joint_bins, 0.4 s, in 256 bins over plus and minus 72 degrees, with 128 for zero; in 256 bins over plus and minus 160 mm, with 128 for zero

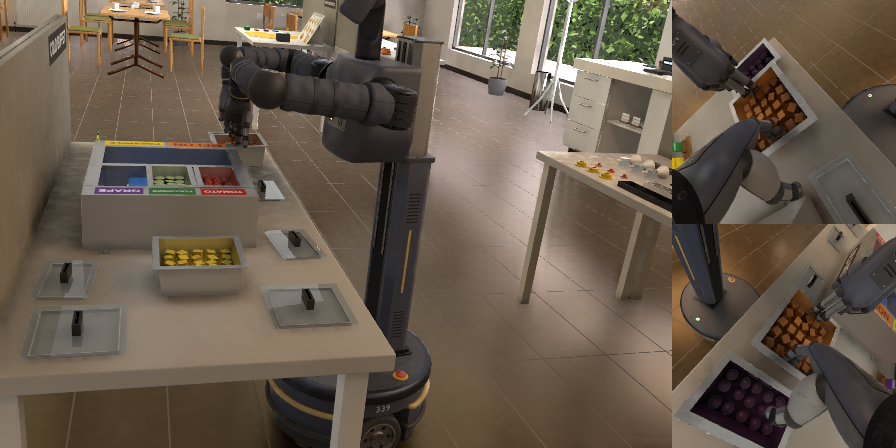R joints 90 95 -84 129 106 -84 -47, 318 -366 85, -5 -35 -93, 13 92 -36, 72, tips 15 9 124, 25 95 125, 7 96 126, -10 40 66, -21 39 60. L joints 96 -2 -90 97 96 -73 0, 352 -142 87, 5 35 -94, 14 93 35, 71, tips 15 -9 124, 24 -95 124, 7 -96 126, -10 -40 67, -21 -39 59. Torso joints 594. Base. Camera 907 1735 576, -40 -85 -34, -92 39 9

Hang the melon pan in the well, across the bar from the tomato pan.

141 112 142 121 143 109 145 143 128 128 128 127 121 127 128 121 126 128 128 128 128 128 128 139 135 140 126 142 115 121 143 128 128 128 127 135 127 128 135 126 128 128 128 128 128 128 127 128 128 128
